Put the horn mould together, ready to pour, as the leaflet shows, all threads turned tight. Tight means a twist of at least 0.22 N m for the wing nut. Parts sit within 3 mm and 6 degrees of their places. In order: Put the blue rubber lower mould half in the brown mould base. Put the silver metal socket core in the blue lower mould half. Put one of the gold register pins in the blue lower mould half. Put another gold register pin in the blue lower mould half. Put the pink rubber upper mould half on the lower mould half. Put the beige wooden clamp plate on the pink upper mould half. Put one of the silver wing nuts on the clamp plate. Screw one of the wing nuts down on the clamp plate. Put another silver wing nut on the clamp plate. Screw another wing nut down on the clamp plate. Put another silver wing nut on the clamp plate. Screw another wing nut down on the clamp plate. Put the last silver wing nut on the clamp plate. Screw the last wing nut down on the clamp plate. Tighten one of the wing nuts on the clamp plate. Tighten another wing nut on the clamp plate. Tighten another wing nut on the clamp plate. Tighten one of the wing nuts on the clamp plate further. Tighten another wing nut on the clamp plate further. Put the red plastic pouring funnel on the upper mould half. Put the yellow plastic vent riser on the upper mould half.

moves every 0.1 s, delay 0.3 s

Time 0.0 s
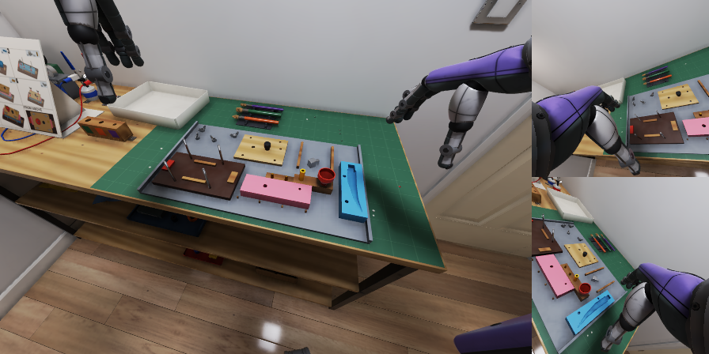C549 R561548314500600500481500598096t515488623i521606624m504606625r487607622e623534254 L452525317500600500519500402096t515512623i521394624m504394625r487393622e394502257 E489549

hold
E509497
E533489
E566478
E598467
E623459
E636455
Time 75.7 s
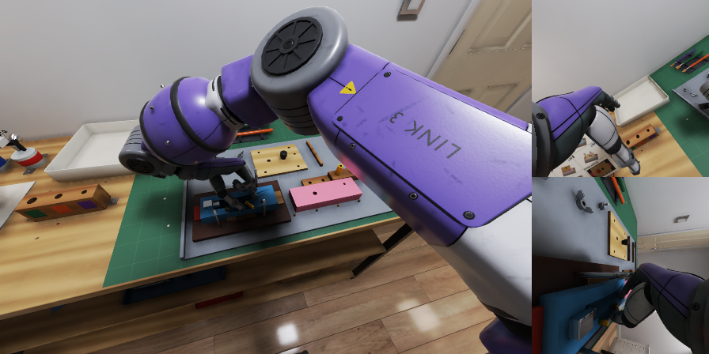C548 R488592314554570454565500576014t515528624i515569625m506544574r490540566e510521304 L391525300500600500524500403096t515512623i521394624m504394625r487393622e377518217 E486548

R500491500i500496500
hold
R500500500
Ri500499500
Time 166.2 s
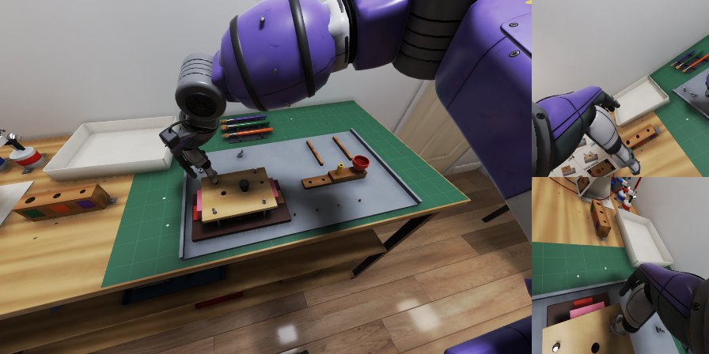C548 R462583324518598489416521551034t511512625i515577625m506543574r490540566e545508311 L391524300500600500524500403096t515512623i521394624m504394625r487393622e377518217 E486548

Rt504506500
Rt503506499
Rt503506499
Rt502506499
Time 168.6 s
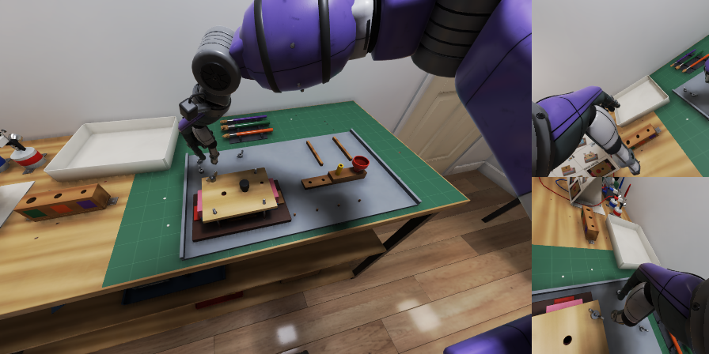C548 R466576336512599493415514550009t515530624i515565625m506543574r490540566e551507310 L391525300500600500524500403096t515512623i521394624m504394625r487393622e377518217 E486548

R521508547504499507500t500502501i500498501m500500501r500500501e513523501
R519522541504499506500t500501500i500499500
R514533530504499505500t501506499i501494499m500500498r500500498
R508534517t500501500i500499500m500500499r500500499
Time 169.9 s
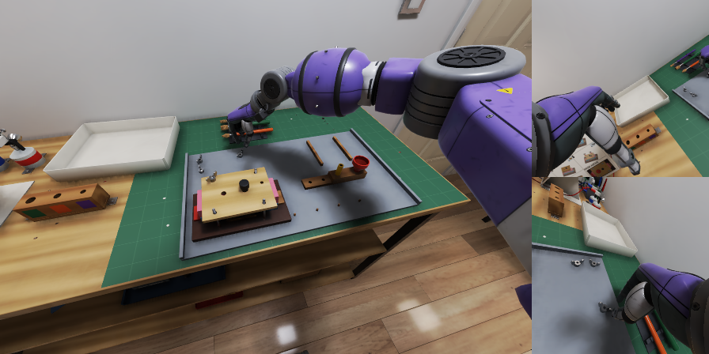C548 R481592369496600503413495548004t515533625i515561626m506543574r490540566e561529313 L391525300500600500524500403096t515512623i521394624m504394625r487393622e377518217 E486548

R500515500e497505500
hold
R500502500
hold
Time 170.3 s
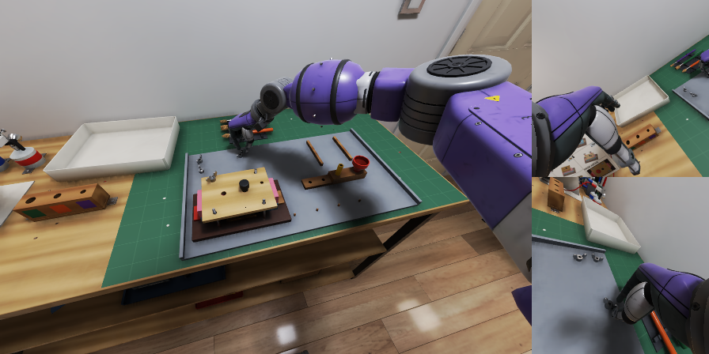C548 R481598369496600503413495549004t515533624i515561626m506543574r490540566e560532313 L391525300500600500524500403096t515512623i521394624m504394625r487393622e377518217 E486548

hold
Rt500504500i501494500
Rt500505500i501493500
Rt500505500i501493500
Rt500505500i501494499
Rt500505500
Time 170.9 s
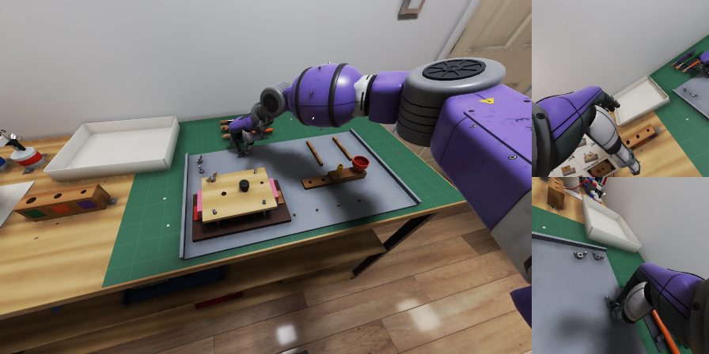C548 R480600369496600503413495549001t515534625i516558626m506543574r490540566e560532313 L391525300500600500524500403096t515512623i521394624m504394625r487393622e377518217 E486548

Rt500501499i500496499
Rt501506498i501493498m500500499r500500499
Rt501509496i502488496m500500497r500500497
Rt501512496i502487495
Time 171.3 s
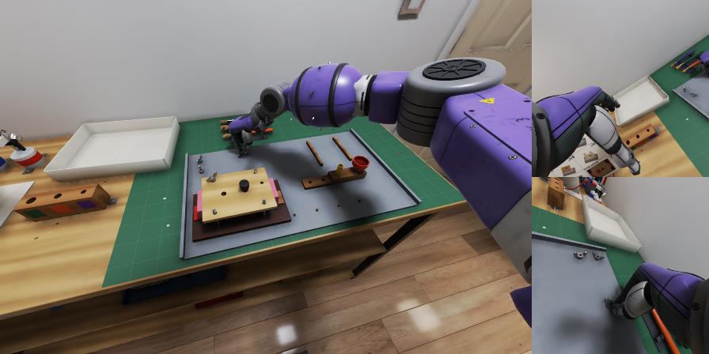C548 R481600369496600503413495549000t515538625i517554626m506543574r490540566e560532313 L391525300500600500524500403096t515512623i521394624m504394625r487393622e377518217 E486548

R500499500m500500497r500500497
R500494500t502513496m500500497r500500497
R500486500m500500497
R500476499t502512496m500500497r500500497
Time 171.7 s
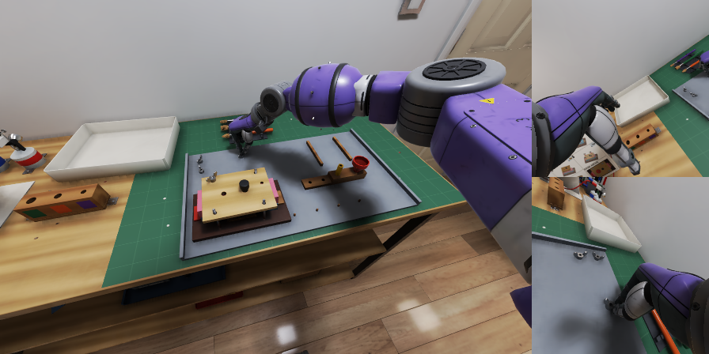C548 R481600369496600503413495549000t515538624i517551626m506543571r490540563e560532313 L391525300500600500524500403096t515512623i521394624m504394625r487393622e377518217 E486548

R500467497500497500500
R502458492500490500500m500500497r500501497
R504457486500481501500e510488498
R506468478500472501500m500500497r500501498
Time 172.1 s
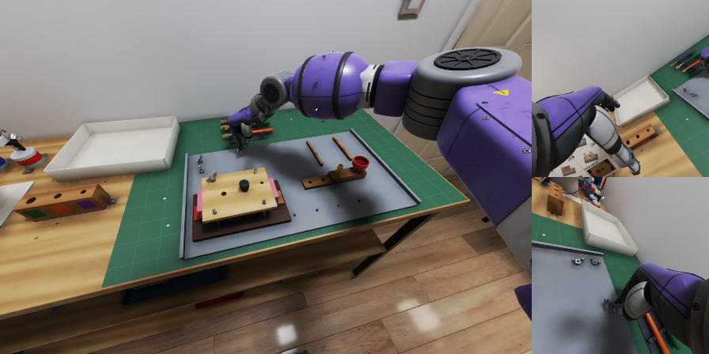C548 R481592369496600503413495549000t515539624i516552626m506544568r490540560e561530313 L391525300500600500524500403096t515512623i521394624m504394625r487393622e377518217 E486548

R507481473500465500500
R508492471499462500500m500501498r500501499
R507497471499461501500
R507499471499461501500e488506503
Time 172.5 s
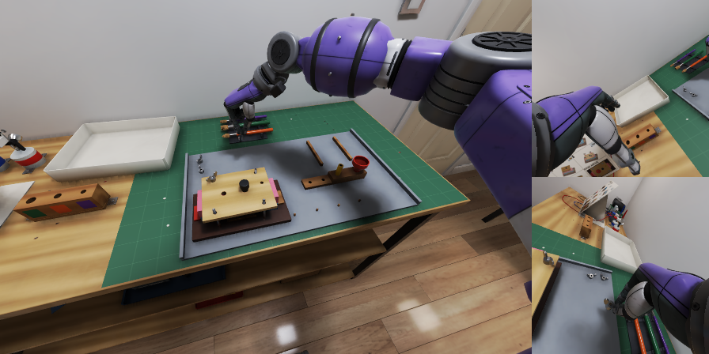C548 R482576361494600502402494518000t515539624i516552626m506544565r490541557e566525312 L391525300500600500524500403096t515512623i521394624m504394625r487393622e377518217 E486548

R507500471499461500500m500501499r500501499e486502502
R507499471499462500500e485502502
R507500470499462500500e483503503
R507499470499462500500e482501503
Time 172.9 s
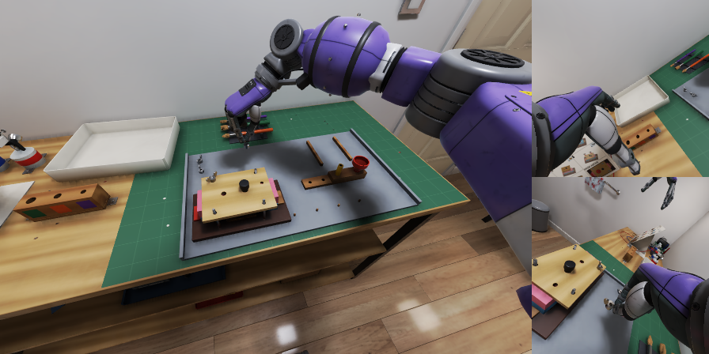C548 R486574349493600498408493461000t515539624i516552626m506545563r490542557e564529312 L391525300500600500524500403096t515512623i521394624m504394625r487393622e377518217 E486548

R507500471499462500500e482501502
R506500471499461500500e482499501
R506500470499461499500
R507499470499461499500
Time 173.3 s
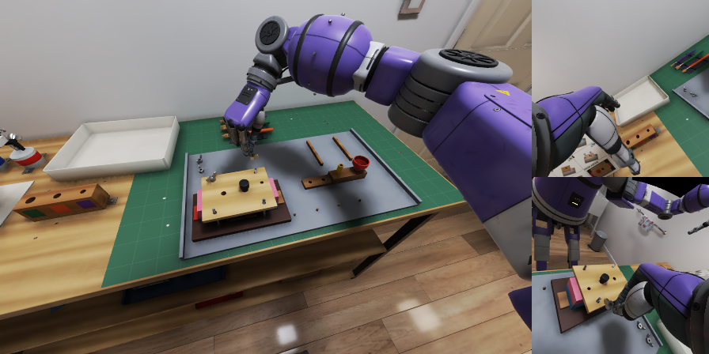C548 R489573336495600494443492418000t515539624i516552626m506545563r490543556e558530313 L391524300500600500524500403096t515512623i521394624m504394625r487393622e377518217 E486548

R507499470499461499500e485495501
R507499470499461499500e486482500
R506499470499462499500e487470498
R506499470499463499500e485467497
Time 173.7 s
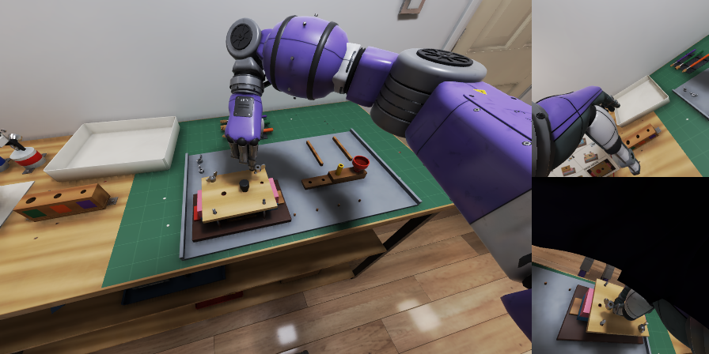C548 R492573323498600492497492400000t515539624i516552626m506545563r490543556e551530314 L391525300500600500524500403096t515512623i521394624m504394625r487393622e377518217 E486548

R506501472499465499500e486473497
R505504479499473499500e488482496
R503507488499483499500e491492498
R502506494
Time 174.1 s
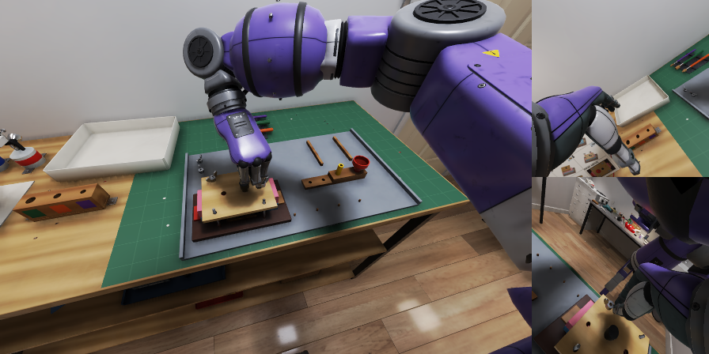C548 R495572310505600492552491415000t515539624i516552626m506545563r490543556e546519313 L391525300500600500524500403096t515512623i521394624m504394625r487393622e377518217 E486548

R501501498500498500500
hold
hold
R499502500501500501500
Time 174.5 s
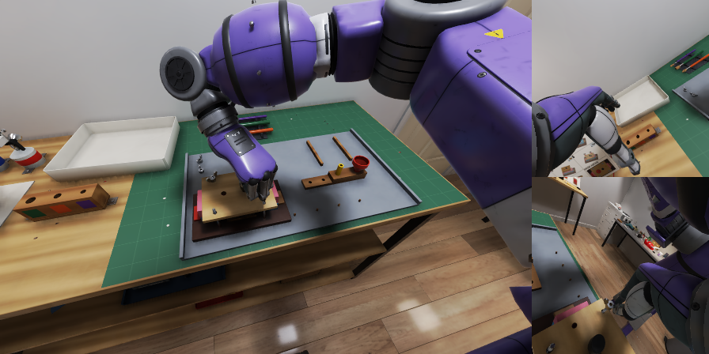C548 R497574305507599492569489428000t515539624i516552626m506545563r490543556e542514312 L391525300500600500524500403096t515512623i521394624m504394625r487393622e377518217 E486548

R499504500502500502500
R500505500502500501500
R500505500
R500505500t503512496i502488496
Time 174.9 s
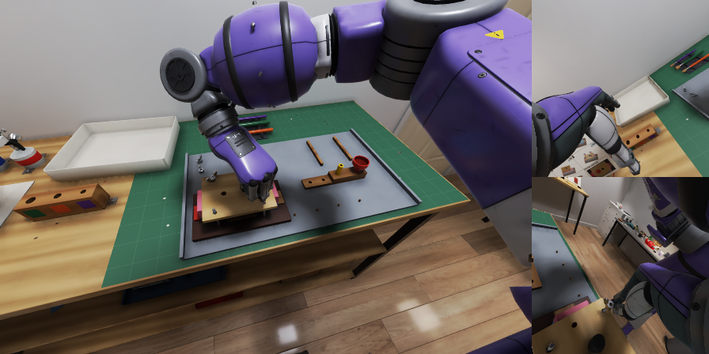C548 R497575305507600493569490428000t515539624i516552626m506545563r490543556e542514312 L391525300500600500524500403096t515512623i521394624m504394625r487393622e377518217 E486548

R500505500
R500504500
hold
hold
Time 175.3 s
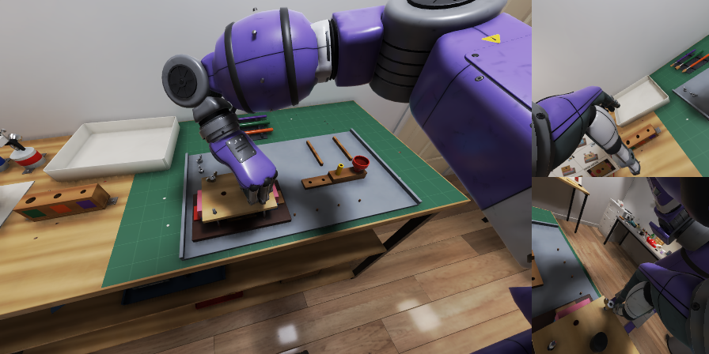C548 R497577305506600495569492428000t515539624i516552626m506545563r490543556e543515312 L391525300500600500524500403096t515512623i521394624m504394625r487393622e377518217 E486548

hold
R500502500
R500505500
hold
hold
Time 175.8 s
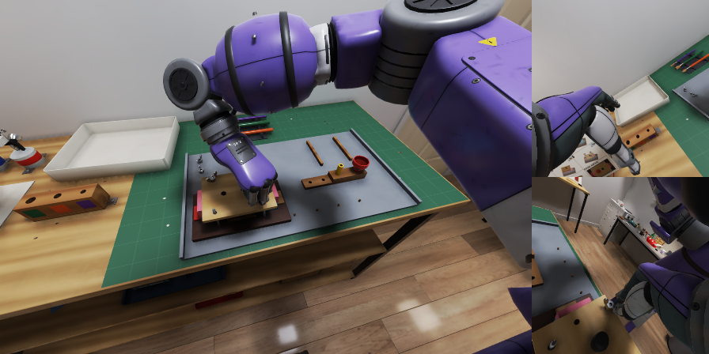C548 R496578305506600495569492428000t515539624i517552626m506545563r490543556e543516312 L391525300500600500524500403096t515512623i521394624m504394625r487393622e377518217 E486548

hold
Rt502509497i502491497
Rt501503499i501497499
Rt500499500i500501500
Rt500499500
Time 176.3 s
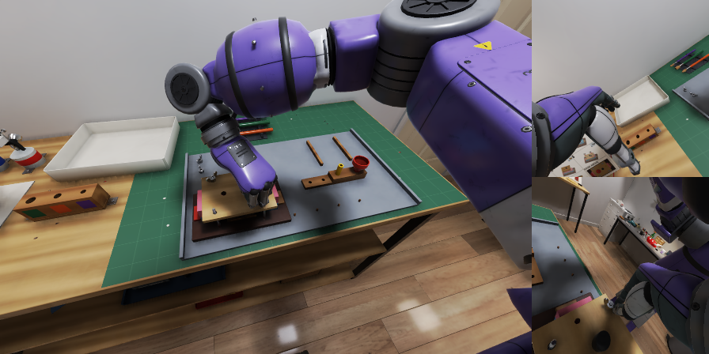C548 R496579305506600495569492428000t515539624i517552626m506545563r490543556e542517313 L391525300500600500524500403096t515512623i521394624m504394625r487393622e377518217 E486548

Rt500498500i499502500
Rt500498500i499503500
Rt500495500i498511501m500499502r500499502
Rt500490500i498517499m500499505r500499505
Rt500486500i498526497m500499506r500497506
Rt500483500i500519497m500500505r500498506
Rt500489500i500511500m500501504r500499505
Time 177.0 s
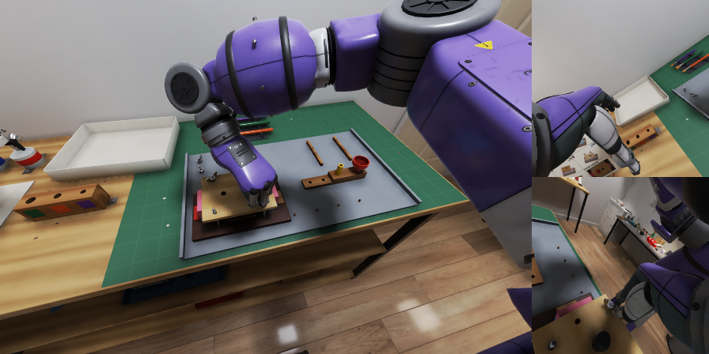C548 R497579305506600495569492428002t515534625i516556627m506545564r490542557e542516313 L391525300500600500524500403096t515512623i521394624m504394625r487393622e377518217 E486548

Ri500502501m500499505r500500504
Rt500499500i500499501
Rm500499503
hold
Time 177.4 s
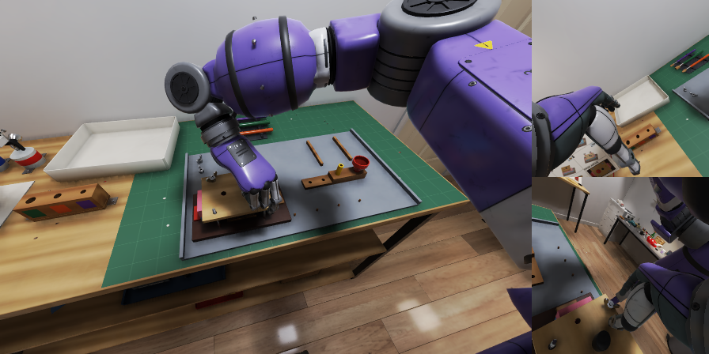C548 R496579305506600495569492428029t515517625i515578625m506545570r490540564e542516313 L391525300500600500524500403096t515512623i521394624m504394625r487393622e377518217 E486548

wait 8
R504502501503500503500
R508504501506500506500
R511505501509500509500
R513506500511501511500e532491497
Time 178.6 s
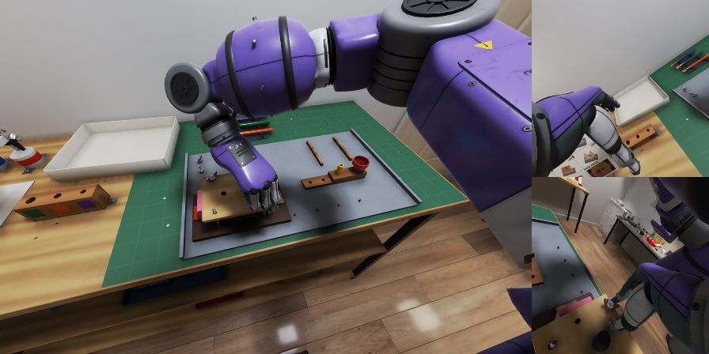C548 R496579305506600495569492428028t515517625i515577626m506543574r490540566e542516313 L391525300500600500524500403096t515512623i521394624m504394625r487393622e377518217 E486548

R512505499510500511500
R508504498508500508500
R503502498505500504500
hold
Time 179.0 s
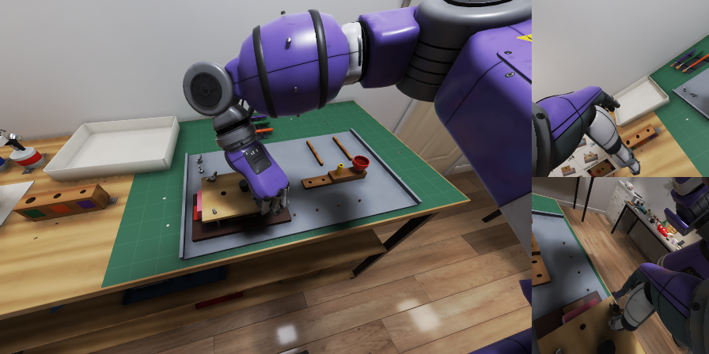C548 R500581306493599507569510428028t515517625i515577626m506543574r490540566e553514312 L391524300500600500524500403096t515512623i521394624m504394625r487393622e377518217 E486548

hold
R500500500499500500500
hold
R501500501
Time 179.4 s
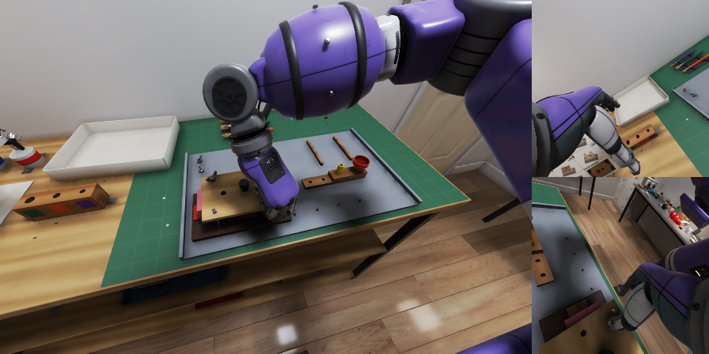C548 R502582305486598516568521430028t515517625i515577626m506543574r490540566e559513311 L391524300500600500524500403096t515512623i521394624m504394625r487393622e377517217 E486548

R506500502
R512500502
R514501498
R513500493
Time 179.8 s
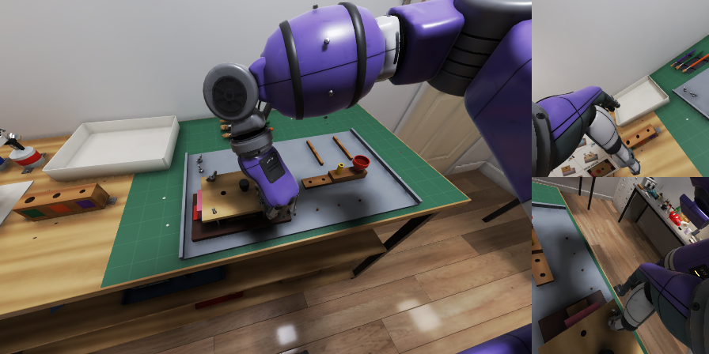C548 R502582305485598515568521430028t515517625i515577626m506543574r490540566e559513311 L391524300500600500524500403096t515512623i521394624m504394625r487393622e377517217 E486548

R509500488
R504500485t501504499
R498500485t500505499
R493500486t499506499e493495501
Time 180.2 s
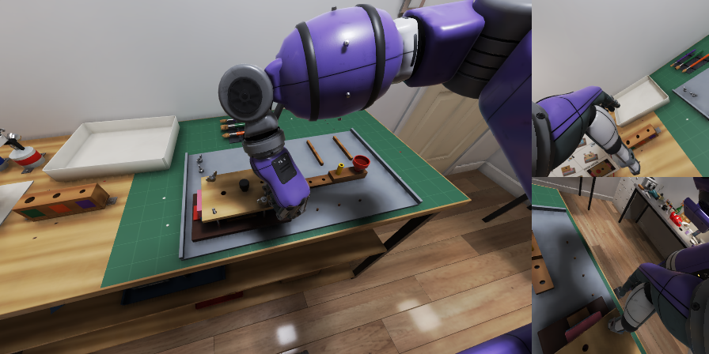C548 R507582305485598515568521430032t514513625i515577626m506543574r490540566e565513310 L391524300500600500524500403096t515512623i521394624m504394625r487393622e377517217 E486548

R489500490500500500500
R486500495t497503500
R484501501t496501500
R485501507t495499500
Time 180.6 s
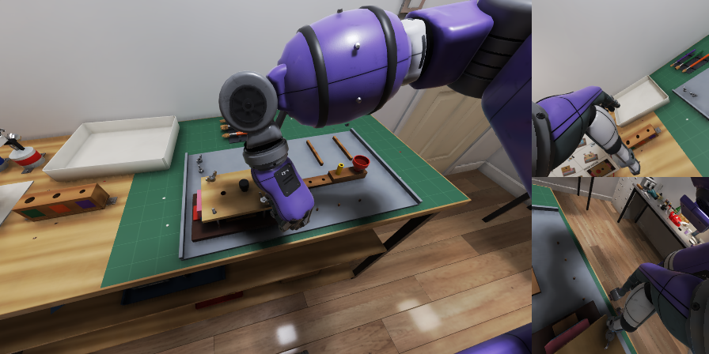C548 R508582299486598515568521429030t517516624i515577626m506543574r490540566e564512310 L391524300500600500524500403096t515512623i521394624m504394625r487393622e377517217 E486548

R490500512
R494500515t497495501
R500500515t499494501
R506501514t501493501
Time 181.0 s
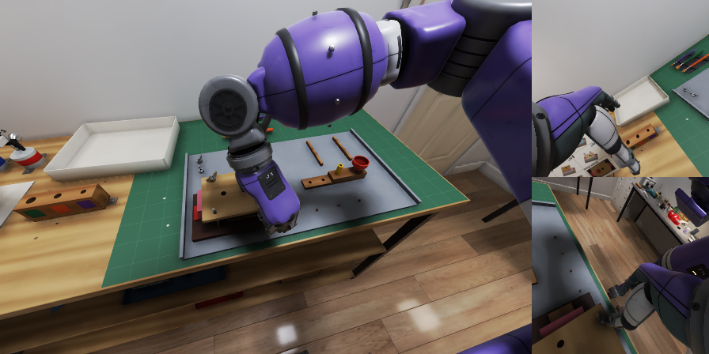C548 R501583299486598515568521429023t516522624i515577626m506543574r490540566e558513311 L391525300500600500524500403096t515512623i521394624m504394625r487393622e377518217 E486548

R511501511t502493500
R515500507t504495500e514496497
R516500501t505497500e513497497
R514500495t506500500e515499497
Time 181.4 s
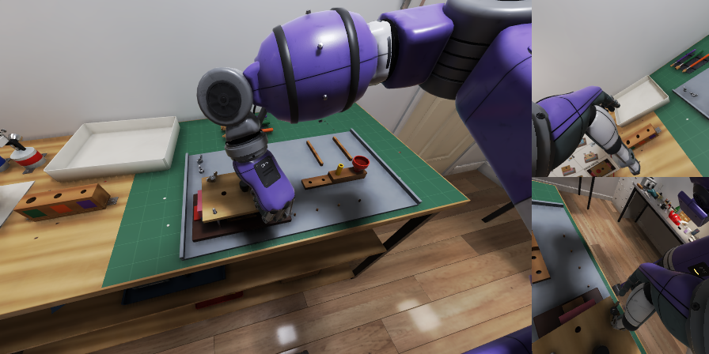C548 R501583305485598515568521429026t511519624i515577626m506543574r490540566e558514312 L391525300500600500524500403096t515512623i521394624m504394625r487393622e377518217 E486548

R511500490t505503500e512498497
R507500486t504505500
R501500485t502507500
R496500486t500508500
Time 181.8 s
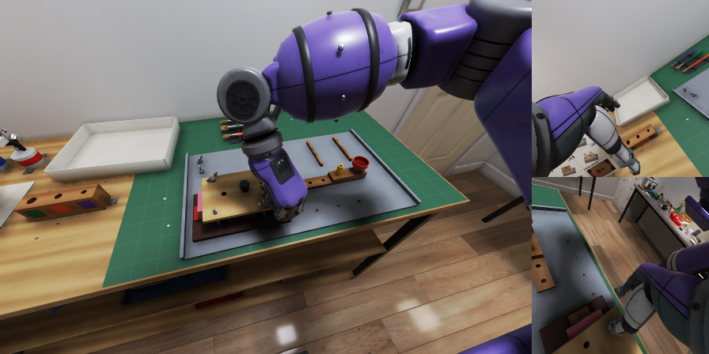C548 R507583305485598515568521430034t513511624i515577626m506543574r490540566e564513310 L391525300500600500524500403096t515512623i521394624m504394625r487393622e377518217 E486548

R491500488t498508500
R487500492t497507500
R484500498t495504500
R484500503
